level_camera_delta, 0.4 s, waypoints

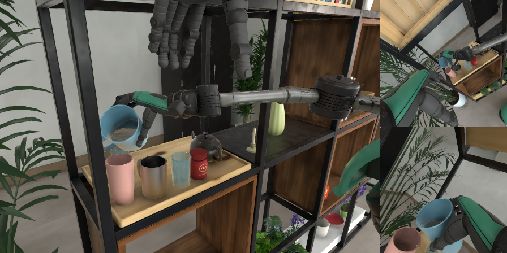R -162 218 593, -65 75 12, -68 -64 36, 88, tips 15 -9 124, 20 97 126, 4 92 126, -12 90 122, -28 91 108. L 22 35 321, 0 100 0, 60 0 -80, 96, tips 15 12 123, 21 -106 124, 4 -106 125, -13 -107 122, -28 -104 102. Camera 429, 0 35 94, 100 0 0

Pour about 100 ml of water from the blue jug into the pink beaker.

R501499500501500500485t499548501i500485502m500480497r500496499l500500500 L500500500
